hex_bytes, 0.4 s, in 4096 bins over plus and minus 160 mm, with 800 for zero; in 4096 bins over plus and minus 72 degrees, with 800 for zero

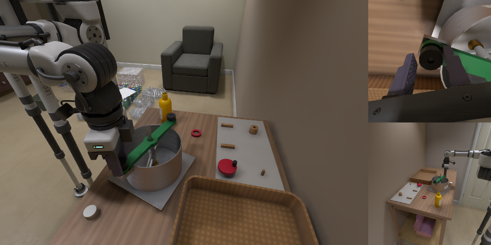R -149 313 270, 0 100 0, -6 0 100, 38. Base. Camera 463, 0 59 81, 100 0 0

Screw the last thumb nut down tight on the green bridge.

8047FA80A7F78062EFA75800800800
